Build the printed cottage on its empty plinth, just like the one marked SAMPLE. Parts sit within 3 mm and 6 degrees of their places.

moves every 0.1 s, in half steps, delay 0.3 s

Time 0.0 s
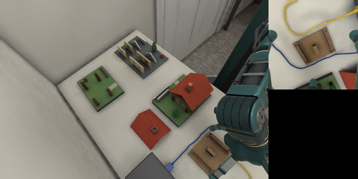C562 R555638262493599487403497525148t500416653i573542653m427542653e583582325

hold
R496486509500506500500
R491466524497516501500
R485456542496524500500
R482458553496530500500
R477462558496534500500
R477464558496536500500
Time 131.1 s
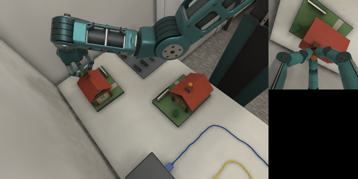C562 R434622337492600500565505424008t500490652i511507652m489507652e514582327

R500502500
R500502500501500498500
Ri490495495
hold
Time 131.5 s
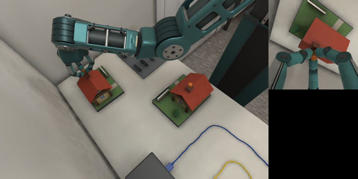C562 R434623337492600500565505424008t500490652i511507652m489507652e515582327

R500500500
hold
R500502500
R500506500
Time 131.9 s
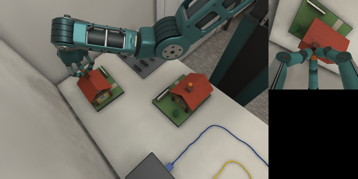C562 R434623337493600501565505425008t500490652i512507652m489507652e514582327

R500508500
R500508500t500505498i492496496m508496496
Rt500502499i497499499m503499499
Rt500499500i501500500m499500500
Rt500499500i501501500
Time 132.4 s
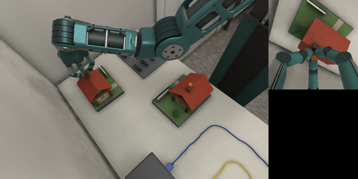C562 R434624337493600500565505425008t500490652i512507652m489507652e514582327

Rt500498500i502501500m499501500
Rt500498500i502501500m498501500
Rt500493500i506503500m495503500
Rt500491500i509505501m493504500
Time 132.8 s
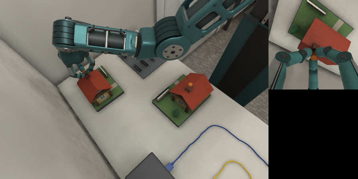C562 R434625337493600500565505424011t500488652i513507652m487507652e514582327

Ri510505501m495503500
Ri504502500
Ri499500500
hold
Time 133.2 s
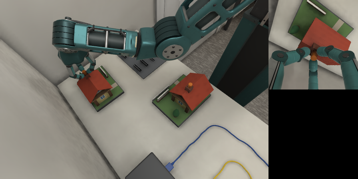C562 R434625337493600500565505425024t500480652i518511652m482510652e515582327

hold
R508468502501500504500
R521442506502500509500t500496500i503502500m497502500
R550450515504500518500t500491500i508504500m492504500
R581474524505500526500t500486500i512507500m488507500
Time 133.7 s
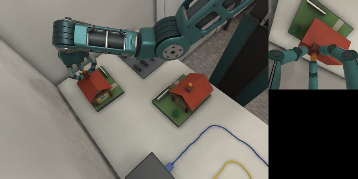C562 R435622337492600501565506425028t500478652i519511652m481511652e515583327

R600486529506500533500t500483500i515509500m485509500
R605490533507500535500t500482500i516509500m484509500
R605494533507500535500i512507500m488507500
R601496531507500535500
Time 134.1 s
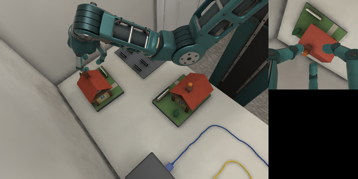C562 R449614341473596504563521425053t500465652i530517652m470517652e534595328

R584498527507500529500
R561498519505500520500
R536498512503500511500
R517500507500500506500
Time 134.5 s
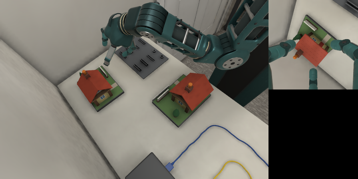C562 R470613348450586509555540427079t500452652i541524652m459524652e566603330

hold
hold
hold
hold
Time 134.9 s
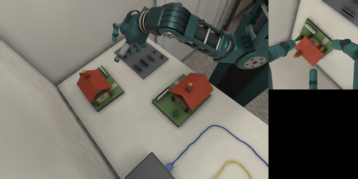C562 R475612350444583510553544427079t500452652i542524652m458524652e575603330

hold
hold
hold
hold
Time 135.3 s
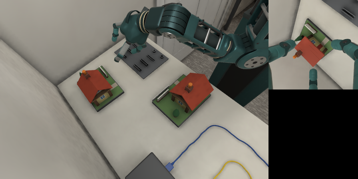C562 R475612350445583510553544427079t500452652i542524652m458524652e575603330

hold
hold
hold
hold
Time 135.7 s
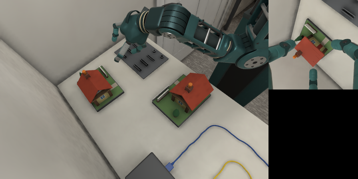C562 R475612350445583510553544427079t500452652i542524652m458524652e575603330

done
